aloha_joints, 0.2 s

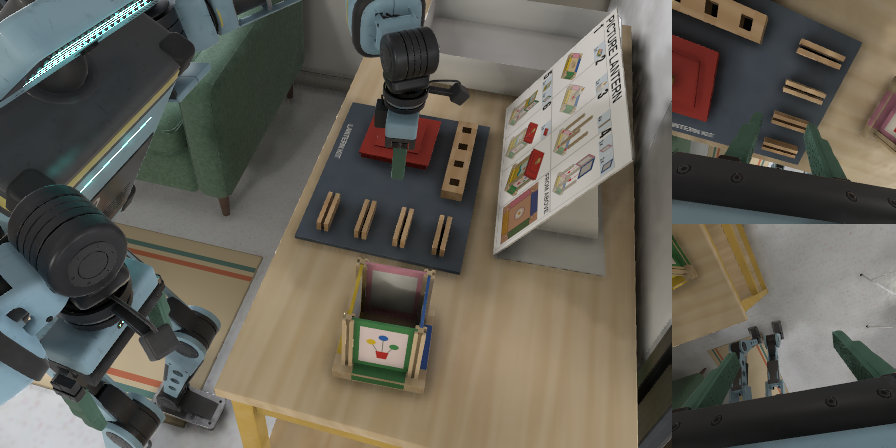R joints 150 60 -89 125 -61 103 -111, 365 -257 292, 0 0 -100, 0 -100 0, 110. L joints 133 60 -102 111 97 -88 64, 479 306 146, 1 -1 -100, 24 -97 1, 50. Torso joints 384. Base. Camera 695 -487 904, -26 61 -75, 92 39 0
[2.329, 1.040, -1.774, 1.930, 1.695, -1.533, 1.116, 0.45, 2.615, 1.040, -1.555, 2.181, -1.057, 1.798, -1.937, 1.00, 0.384, 0.000, 0.000, 0.000]

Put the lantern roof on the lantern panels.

[2.311, 1.174, -1.770, 1.941, 1.668, -1.557, 1.006, 0.45, 2.615, 1.039, -1.555, 2.181, -1.058, 1.798, -1.937, 1.00, 0.384, 0.000, 0.000, 0.000]
